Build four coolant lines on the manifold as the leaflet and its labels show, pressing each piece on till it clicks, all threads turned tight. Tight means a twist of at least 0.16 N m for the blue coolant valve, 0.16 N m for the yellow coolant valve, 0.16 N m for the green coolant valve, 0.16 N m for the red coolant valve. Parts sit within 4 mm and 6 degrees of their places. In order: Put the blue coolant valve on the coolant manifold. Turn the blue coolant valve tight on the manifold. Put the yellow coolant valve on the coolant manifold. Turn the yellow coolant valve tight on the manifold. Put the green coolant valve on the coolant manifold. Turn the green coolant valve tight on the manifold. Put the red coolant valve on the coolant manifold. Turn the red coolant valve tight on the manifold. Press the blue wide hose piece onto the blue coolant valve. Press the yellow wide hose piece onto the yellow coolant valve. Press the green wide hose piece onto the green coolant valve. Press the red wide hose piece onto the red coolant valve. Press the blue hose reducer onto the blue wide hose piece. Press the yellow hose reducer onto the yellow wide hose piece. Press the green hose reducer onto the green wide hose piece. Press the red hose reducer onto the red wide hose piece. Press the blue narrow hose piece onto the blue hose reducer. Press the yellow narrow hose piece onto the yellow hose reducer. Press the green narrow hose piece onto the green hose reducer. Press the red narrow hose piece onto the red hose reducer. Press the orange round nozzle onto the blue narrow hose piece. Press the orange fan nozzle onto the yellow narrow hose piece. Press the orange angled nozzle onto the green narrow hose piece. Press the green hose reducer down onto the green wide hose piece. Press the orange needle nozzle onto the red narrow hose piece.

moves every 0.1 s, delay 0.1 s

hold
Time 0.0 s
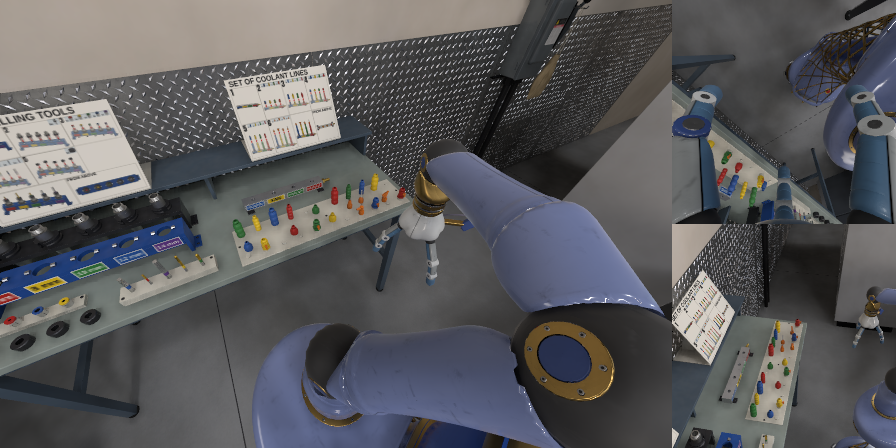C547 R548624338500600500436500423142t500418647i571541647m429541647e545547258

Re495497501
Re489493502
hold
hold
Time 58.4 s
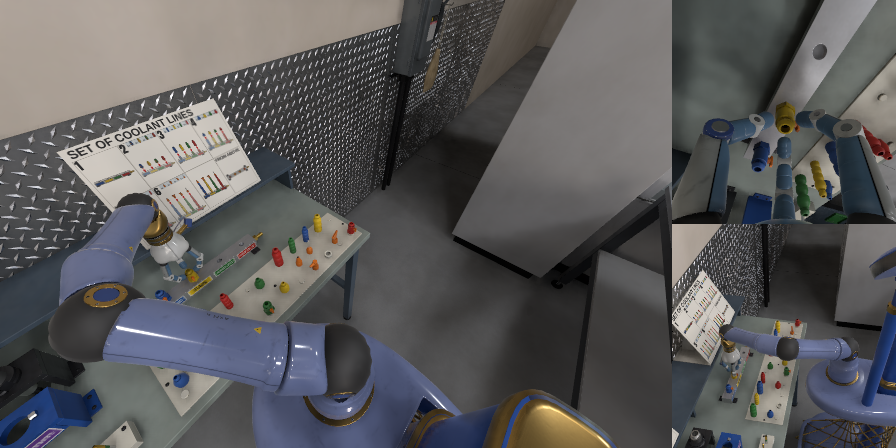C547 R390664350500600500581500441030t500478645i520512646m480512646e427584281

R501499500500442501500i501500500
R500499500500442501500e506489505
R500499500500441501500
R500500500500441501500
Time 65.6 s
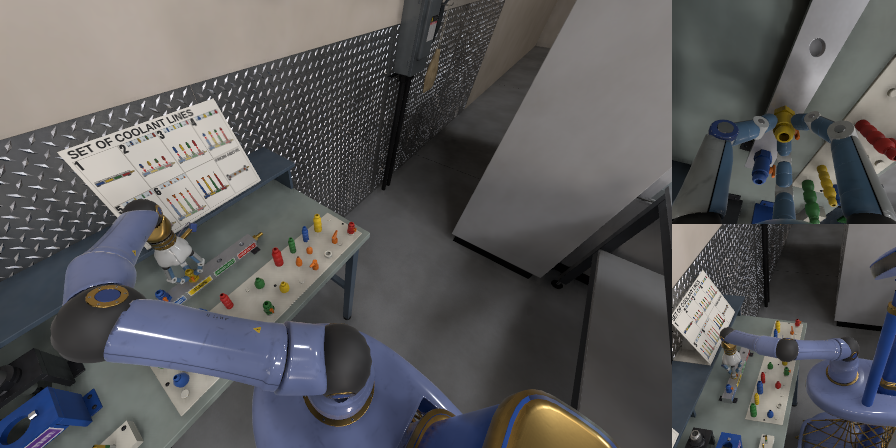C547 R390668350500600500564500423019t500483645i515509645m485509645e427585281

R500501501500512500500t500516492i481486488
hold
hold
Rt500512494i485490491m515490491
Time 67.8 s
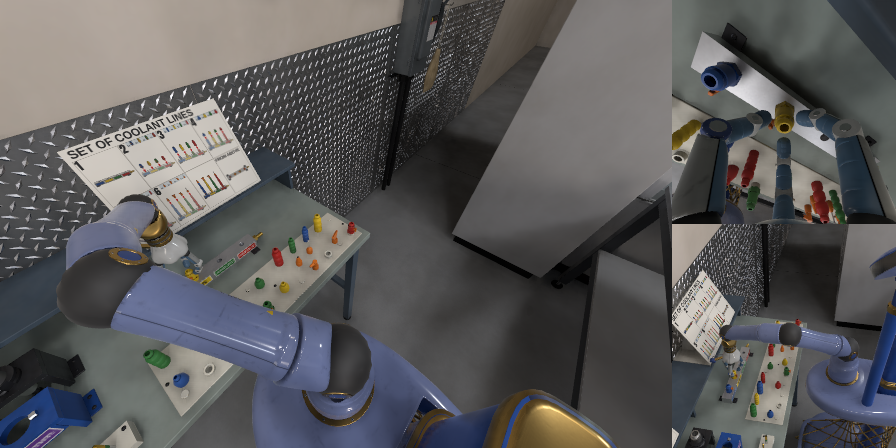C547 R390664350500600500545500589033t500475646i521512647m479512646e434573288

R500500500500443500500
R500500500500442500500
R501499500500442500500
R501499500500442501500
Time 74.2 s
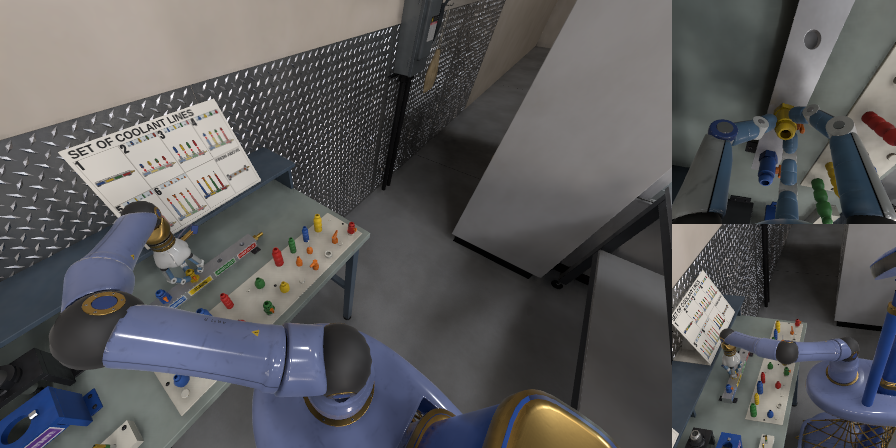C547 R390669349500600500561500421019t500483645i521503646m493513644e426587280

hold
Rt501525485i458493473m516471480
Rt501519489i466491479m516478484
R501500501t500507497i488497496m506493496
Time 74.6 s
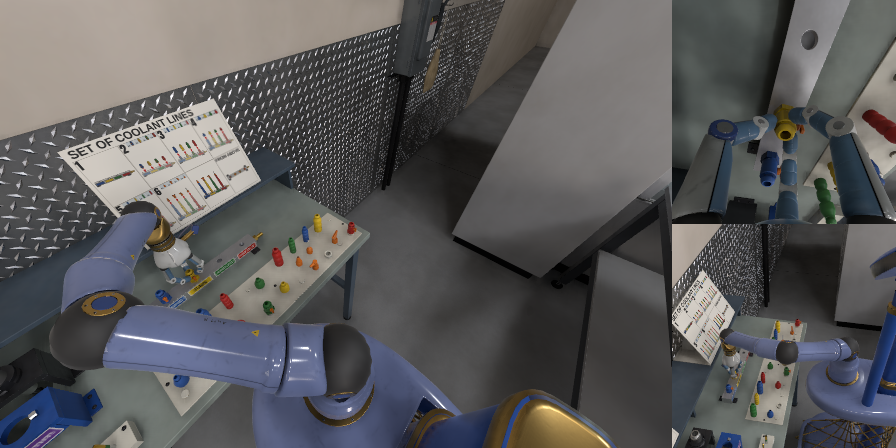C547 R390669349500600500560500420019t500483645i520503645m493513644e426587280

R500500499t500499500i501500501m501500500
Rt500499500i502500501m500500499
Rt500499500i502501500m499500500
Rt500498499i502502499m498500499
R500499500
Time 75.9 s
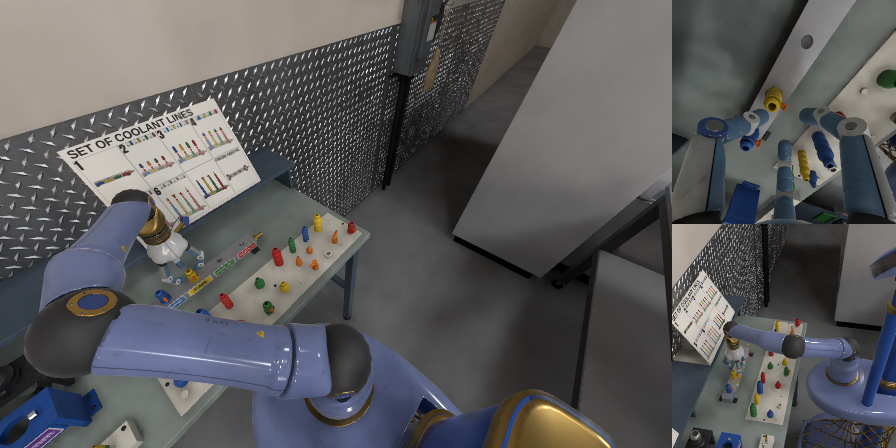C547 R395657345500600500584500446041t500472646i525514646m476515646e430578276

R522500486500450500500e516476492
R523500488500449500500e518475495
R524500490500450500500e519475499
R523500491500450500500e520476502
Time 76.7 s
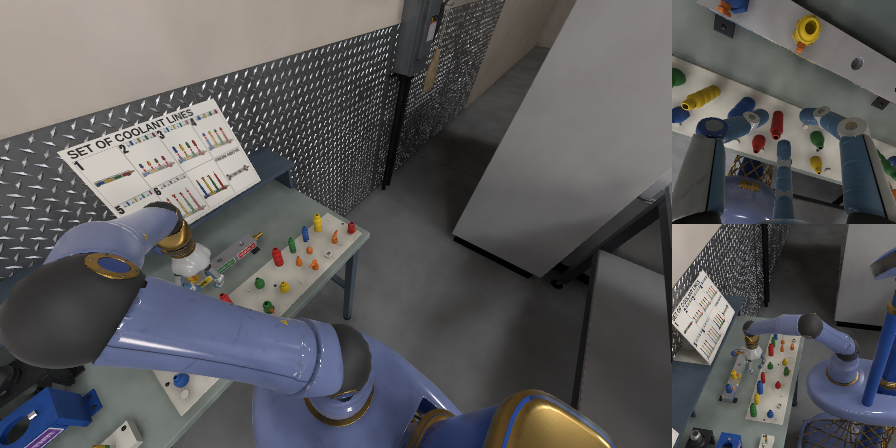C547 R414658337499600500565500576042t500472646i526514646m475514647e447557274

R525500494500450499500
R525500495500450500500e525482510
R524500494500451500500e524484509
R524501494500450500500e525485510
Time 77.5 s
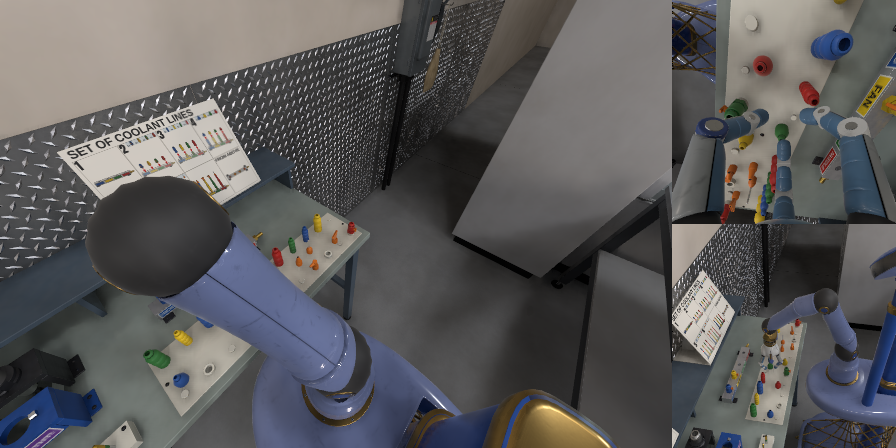C547 R434659332499600501433499574042t500472646i526514646m475514647e469542282

R525501495500450499500
R525501495500450500500
R525501495500450500500
R524501496500453499500
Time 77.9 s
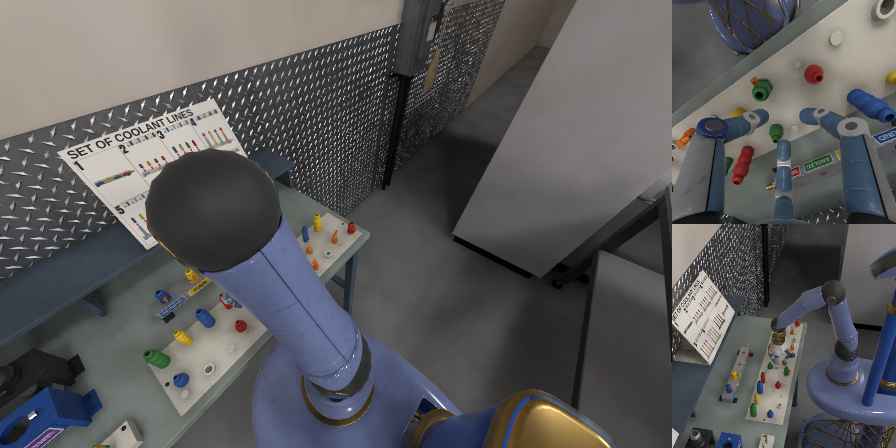C547 R445659329499600500401499511042t500472646i525514646m475514647e480538286

R521501496500463499500
R517501496500475499500
R510500497500487500500
R504500499
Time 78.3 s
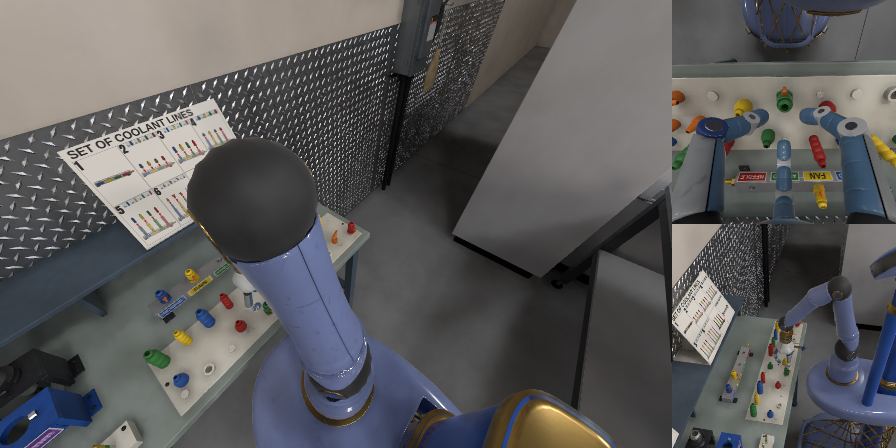C547 R453660328500600500407500464042t500472646i526514646m475514647e488536287

hold
hold
hold
R500506499500501499500
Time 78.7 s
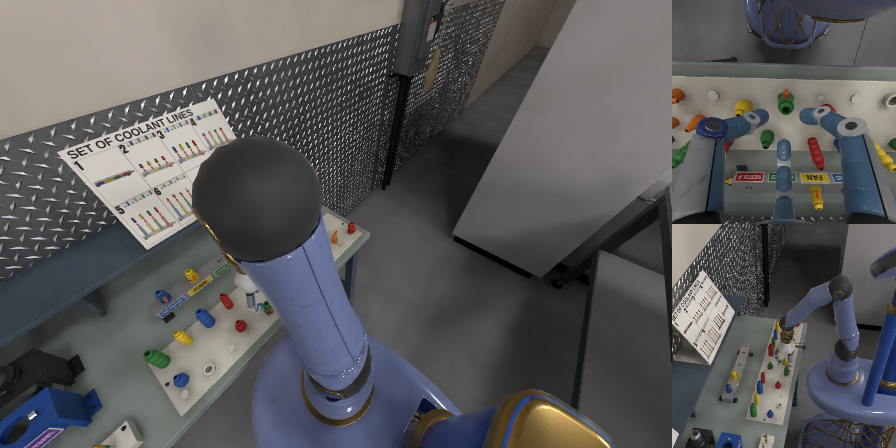C547 R454660328499600500407500463042t500472646i526514646m475514647e489536287

R500514498500502499500t500502501i498500501m503499500
R500524498t500504501i496498501m504498500
R500529498500502500500t500506500i494497500m505497500
R500526498t500506500m505497500
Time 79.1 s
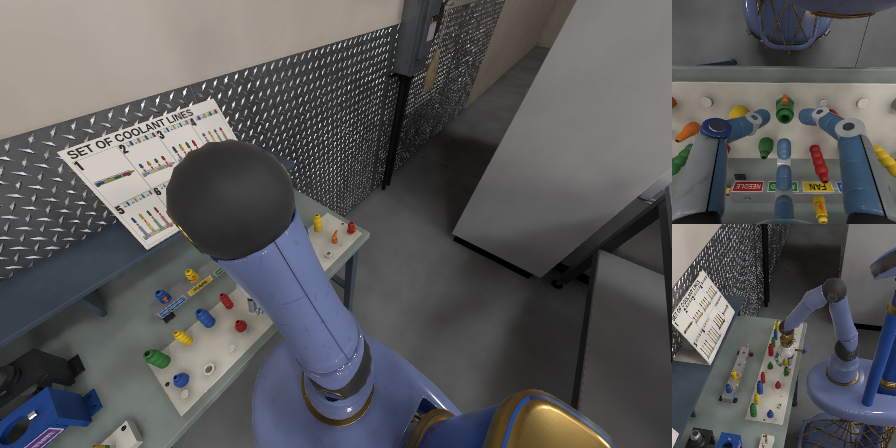C547 R454667327501600500407501464036t500474647i523513647m478513647e483537288

R500517499t500506500i495497500m505497500e482507506
R501508500i495497500m505497500
R500502500t500503499i496498499m504498499
R500500500t500508496i490494495m510494495
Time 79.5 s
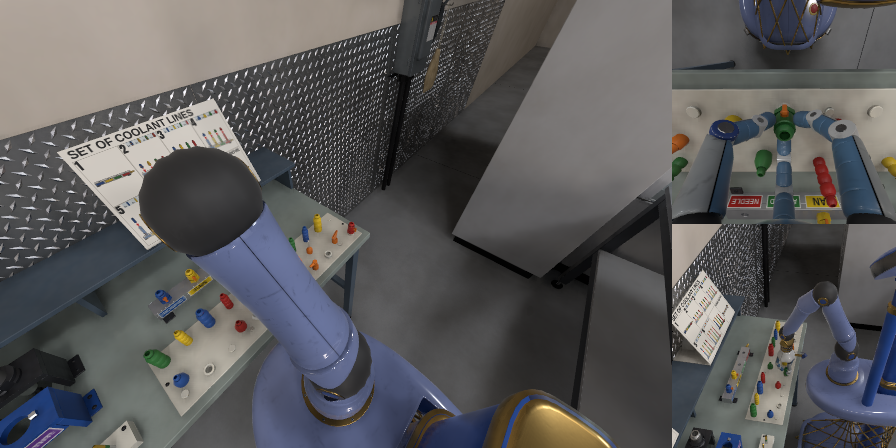C547 R454673327501600500406501466024t500481647i518510647m483510647e475540291

Rt500509496i490494495m510494495
Rt500507497i491495496m509495496
Ri492495496m508496496
hold
hold
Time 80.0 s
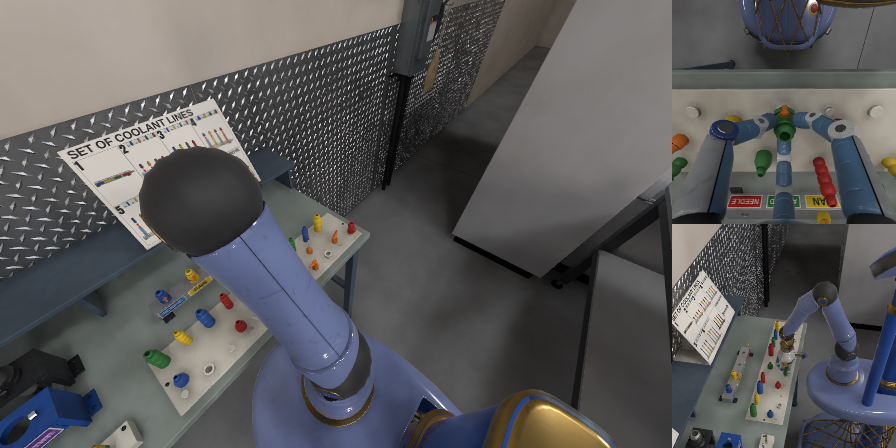C547 R454673327501600500406501465021t500482646i517510646m484509646e474540291

R500492500m508495496
R499483501
R490473508
R479469518t500507497i490495495
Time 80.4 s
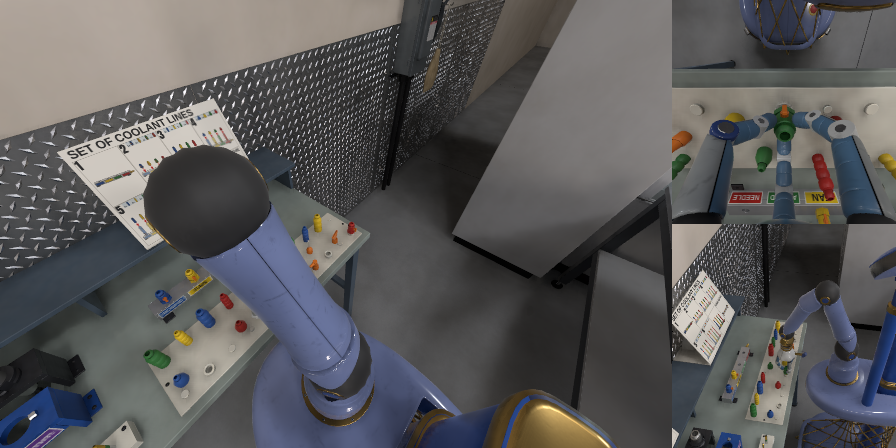C547 R453670327500600500406501465021t500482646i517510646m484509646e478539289

R466475529t500508497i489494495m510494495
R455484538t500509496i488493494m512493494
R449490542t500510496
R448491543e458523517
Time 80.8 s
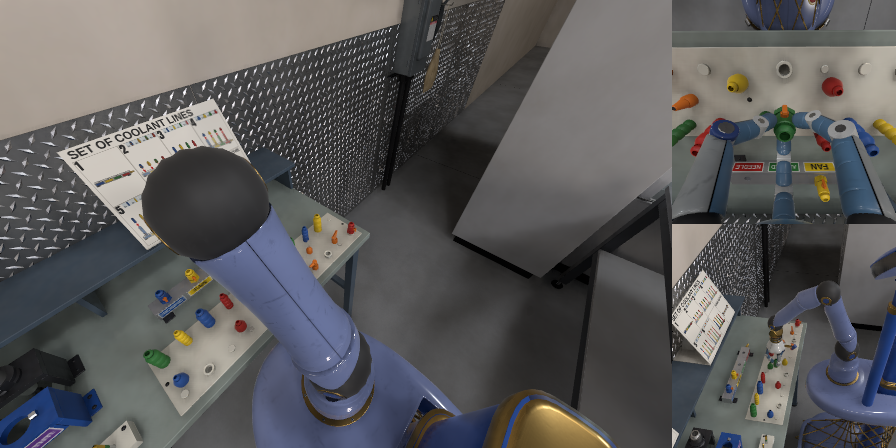C547 R440660338501600500406501465021t500482646i517510646m484509646e474540290

R449491543m512494494
R449492543500499501500
R453493540t500508496i489493494m511494494
R457494536
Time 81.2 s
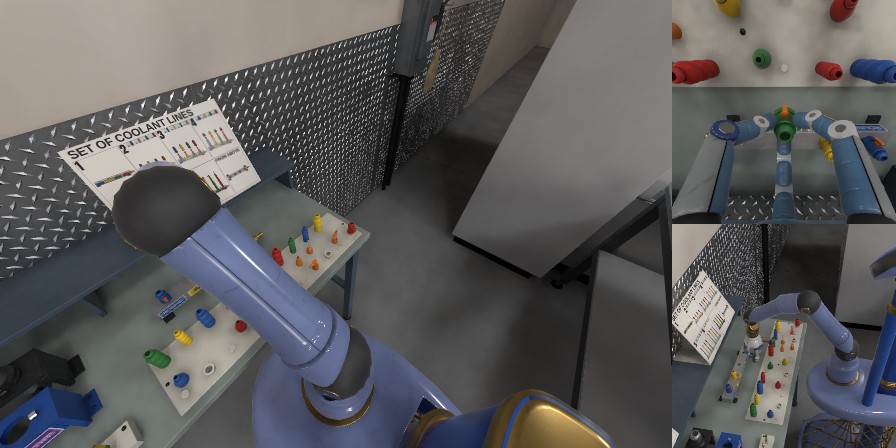C547 R419656355502600500406501465020t500483646i517510646m485509646e458551299

R469495526t500508497i490494495m510494495
R480497517i489493495
R490498509t500509496i488493494m512494494
Rt500506497i492495496m507496496
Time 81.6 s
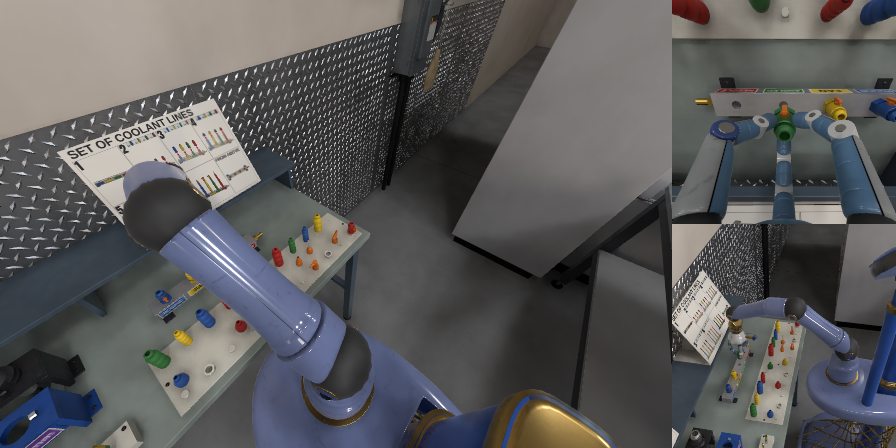C547 R406654366501600499407501464021t500482646i517509646m485509646e450560306

Ri492496496m507497497
Rm506497497
Ri492495496m508496496
Rt500507497i491494496m509495496
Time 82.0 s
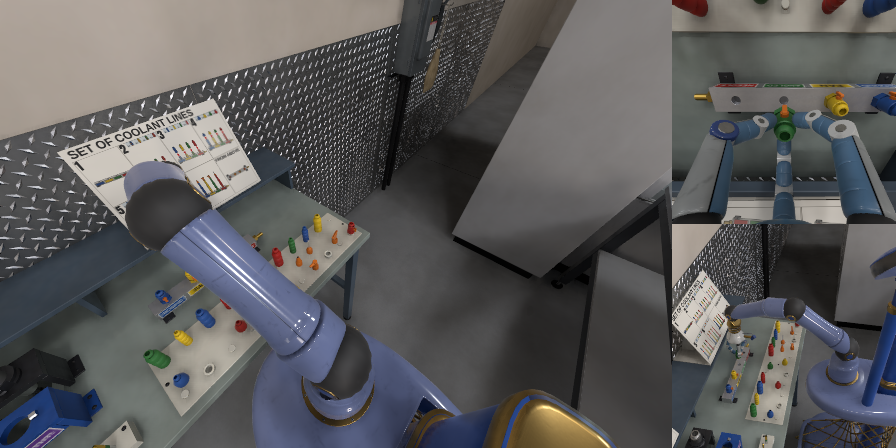C547 R405654367501600500407500465021t500482646i517510646m484509646e450561307

Ri490494495
Rt500508497m510495495
R500501500
R500507500
R500514501499501500500
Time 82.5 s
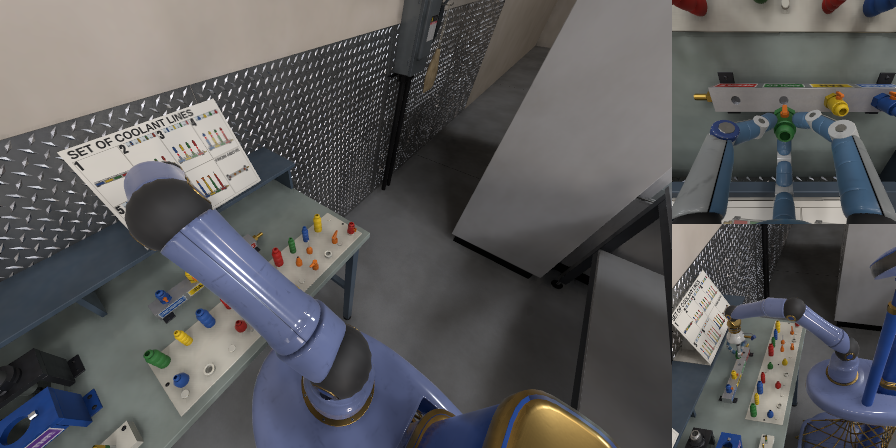C547 R405655367500600500407500464021t500482646i517510646m485509646e450561307

R499522502499501499500t500507497m509495496e491512504
R499527502e489514504
R500524500t500506497i491495496m508495496
R501516500
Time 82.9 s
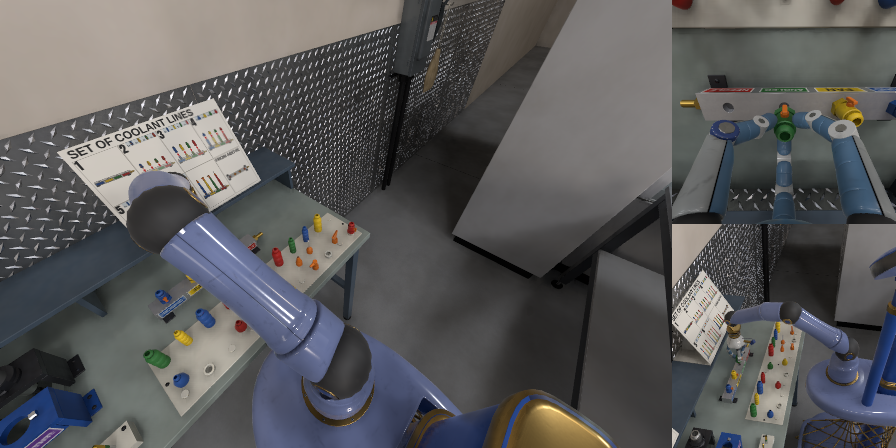C547 R404664367502600499406501465021t500482646i517510646m485509646e447565309

R500510500
R499508500
Rt500507497i490494495m509495496
Rt500509497i489494495m510495496
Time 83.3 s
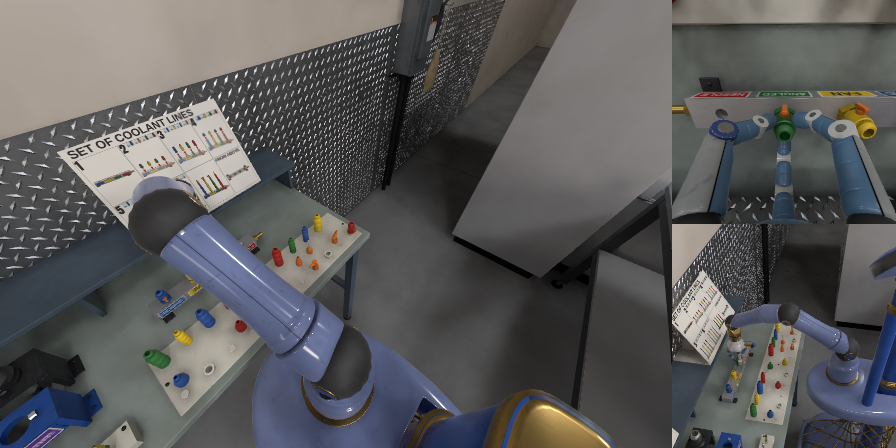C547 R404668368502600499406501465021t500482646i517509646m485509646e445567310

Rt500511495i486492493m513494494
Rt500512495i484491492m514493493
R500502500500502500500i485491492
R500502500500512500500t500511495m513493493
R500501500500524500500i486492493
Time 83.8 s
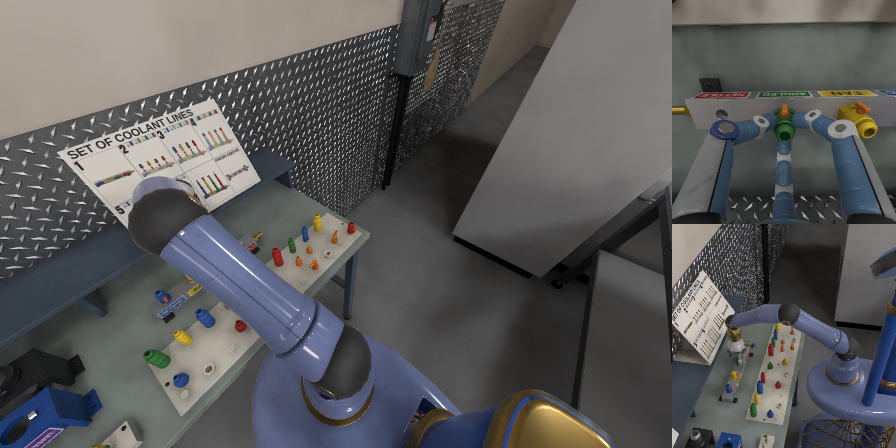C547 R404668368501600499405501468020t500482646i517509646m485509646e445567310

R500502500499538500500i486493493m511493494
R500502499499549500500t500510495
R500502499500554500500e489507489
R500502499500555500500
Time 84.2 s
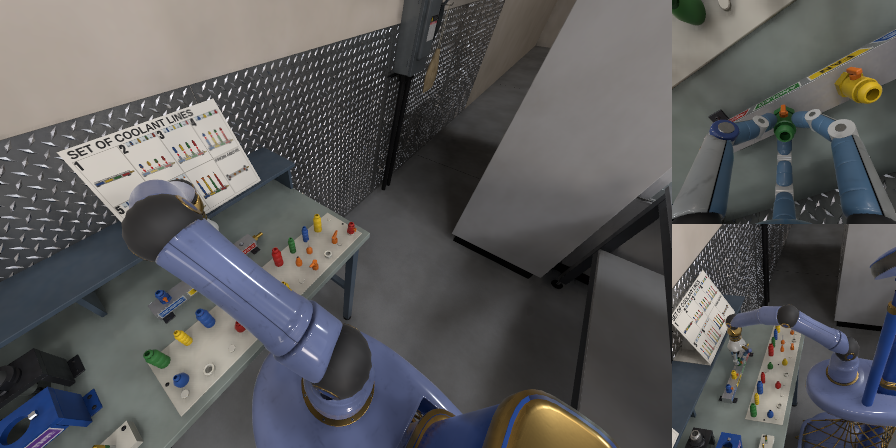C547 R404668367500600498403501524020t500482646i517509646m486509645e443568308

R499502499500555500500t500512495i484493492m512492493
R499502499499555500500t500513494i483492491m514491492
R499502499499556499500i482492491e489510489
R499502498500556499500
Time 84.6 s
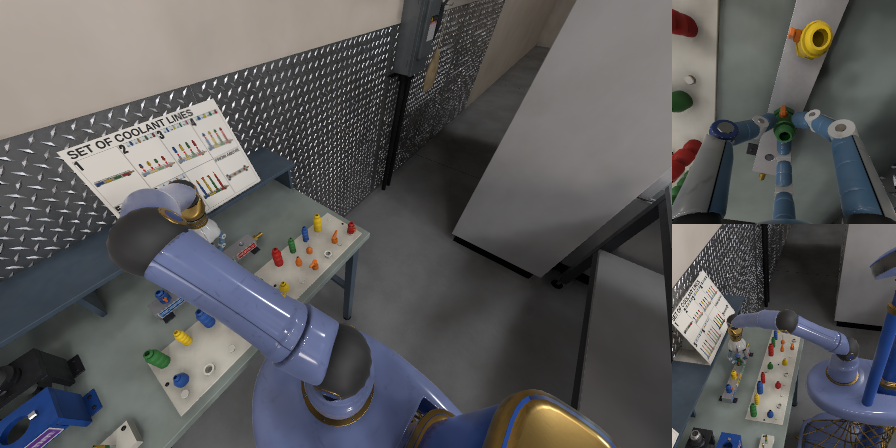C547 R405668367499600498448501585020t500482646i517509646m485509645e439571304

R498502498500556499500
R498502499500556500500
R498502499500555500500e490511489
R498502499500555500500
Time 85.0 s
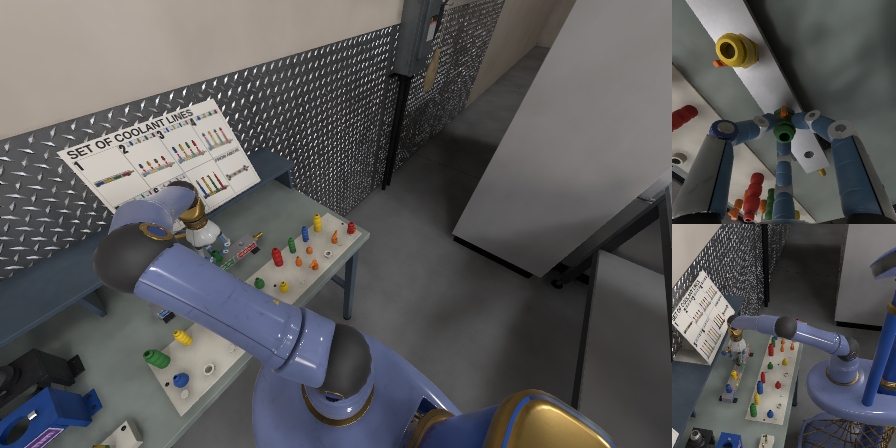C547 R404668367498600500524501597020t500482646i516509645m485509646e435574299

R498502499500555500500
R498503500500555500500e490513491
R498503500500555500500
R497503500499555500500
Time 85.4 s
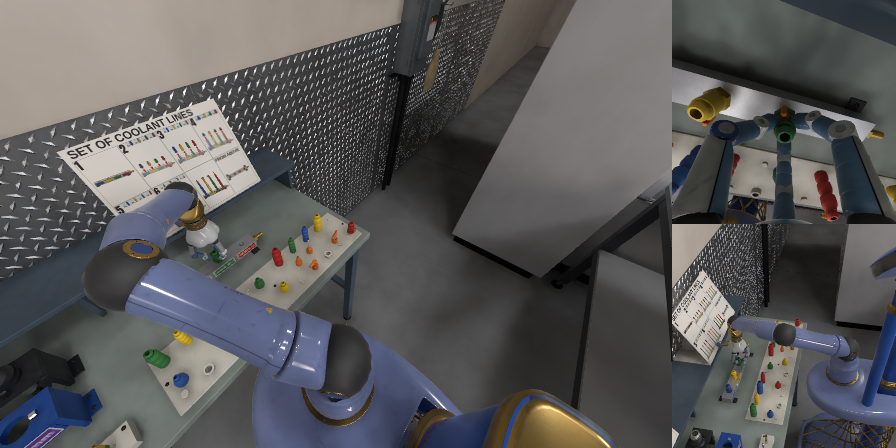C547 R404668367498600501585501552020t500483645i516510645m485509646e432578295

R497503500499555500500i484490492m516490492e491516494
R498503500500555499500
R498503500500554499500
R498503501500555500500
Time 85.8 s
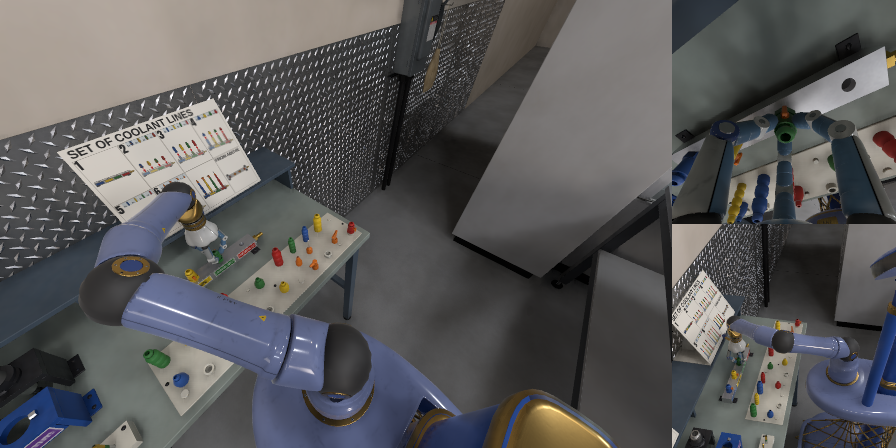C547 R404668367500600502597501477020t500483645i517510646m485510646e428584292

R498503501500555500500t500511495i484491491m514490492e493515497
R498503501500554500500
R498503501499545500500t500510496i485492492m513491493
R499503501499534500500
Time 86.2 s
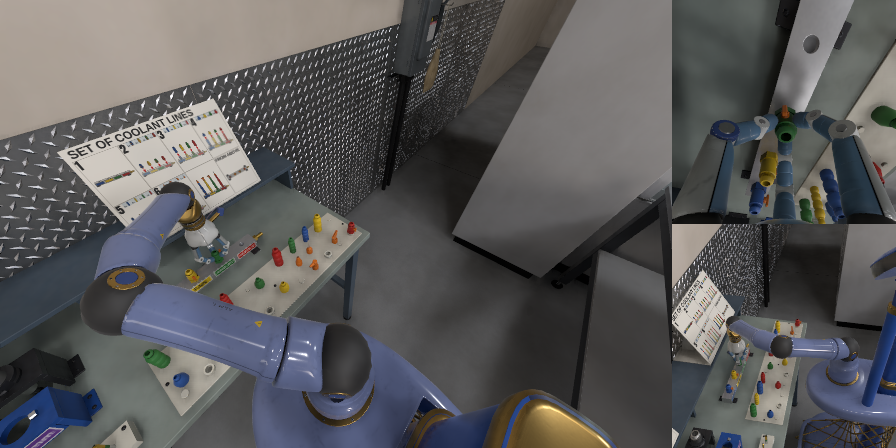C547 R404668368501600502555501417020t500484645i517510646m486510645e426589291

R499503500500519500500i483491491m513490492
R499503500500508500500
Ri484492492m512490493
hold
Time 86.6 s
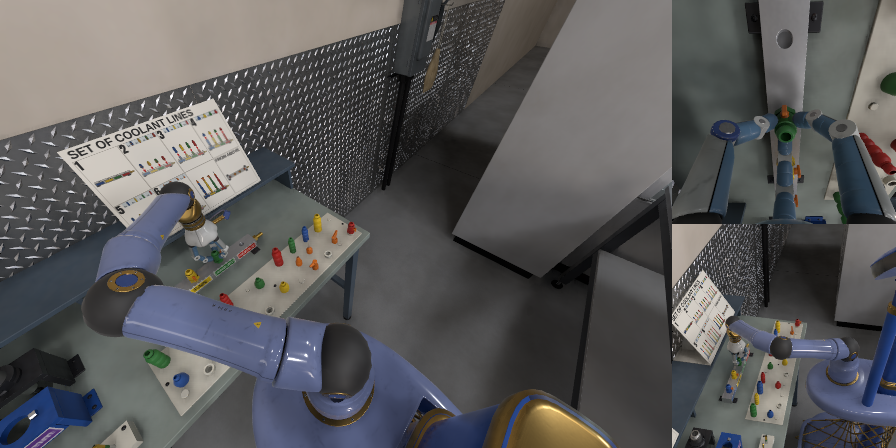C547 R404668368501600501534501406020t500483646i518510646m486510645e426590291

Rt500508497i488494495m509493496
R499502500t500503499i496498499m503498499
Rt500499500i501500500m499500500
R499502500t500499500i501500500m499500500
R499501500t500498500i501501500m498501500e498505499
R501493500499496501500t500498500i501501500m498501500e500499500
R502486499499491501500t500496500i502501500m497502500e503491501
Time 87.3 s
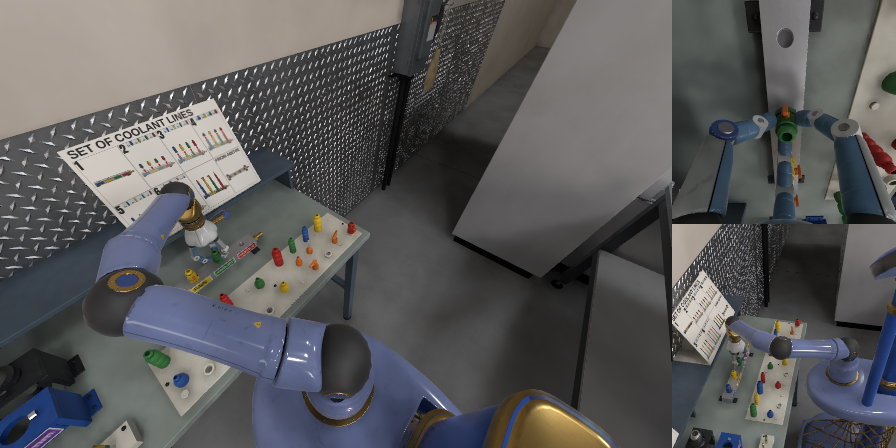C547 R404668367501600501534501406024t500482646i520511646m484510646e426591291

R502486500499483501500t500497500i502501499e505488502
R501492500500474501500t500497500i501501500m497501500e504490502
R500497500500461500500t500497500e504491503
R500499500500450500500m497500501
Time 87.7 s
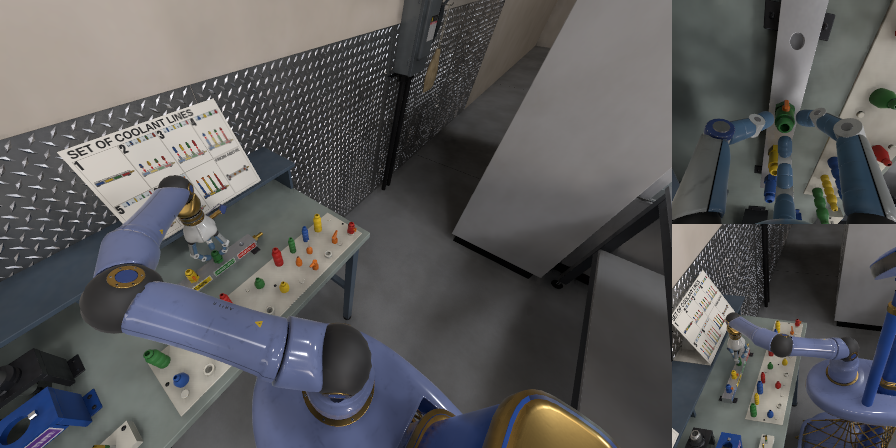C547 R404664367500600500555500417030t500478646i522512646m481512646e427587291

R500499500500445500500
R500499500500444501500e506489504
R500499499500443501500
R501500500500444501500
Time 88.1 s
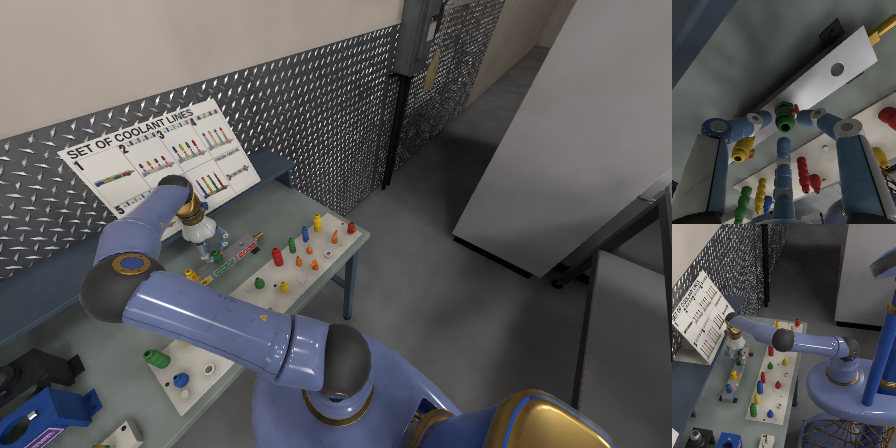C547 R404664367500600500597500476034t500475646i522512646m479512647e429582293

R501500500500444501500e507489505
R500500500500444500500
R499499500500444500500
R500499500500444501500
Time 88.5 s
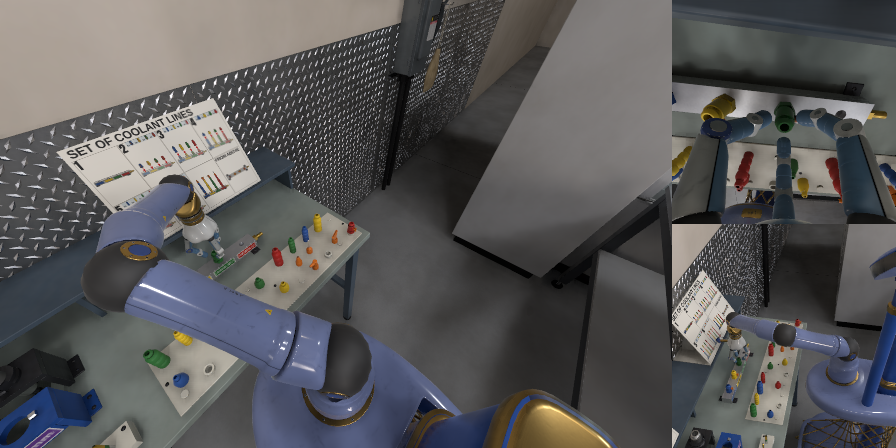C547 R404664367500600500584500554034t500475646i522512646m479512647e432578295

R501499500500443501500e508489506
R501499500500444501500
R500500500500443500500
R500500500500444500500
